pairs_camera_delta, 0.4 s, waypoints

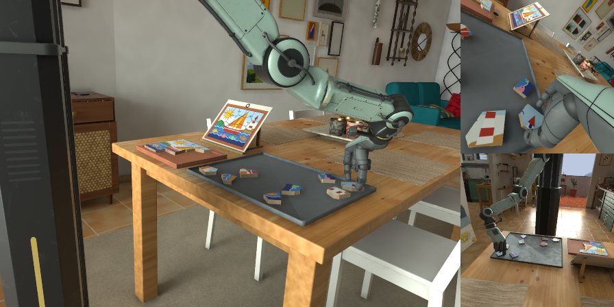R 377 80 1032, -5 96 27, -7 -27 96, 36, tips 19 18 149, 19 94 150, 8 53 90, -13 49 80. Base. Camera 371, 5 -96 -27

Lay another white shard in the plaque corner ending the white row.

position x=+0 y=+7 z=+2 rotation rx=+0.1 ry=+0.1 rz=-0.1 grip=-2 thumb thumb_x=+0 thumb_y=+2 thumb_z=+0 index index_x=+0 index_y=-1 index_z=+0 middle middle_x=+0 middle_y=-1 middle_z=+0 ring ring_x=+0 ring_y=-1 ring_z=+0 | base forward=+0 left=+0 turn_left=+0.0
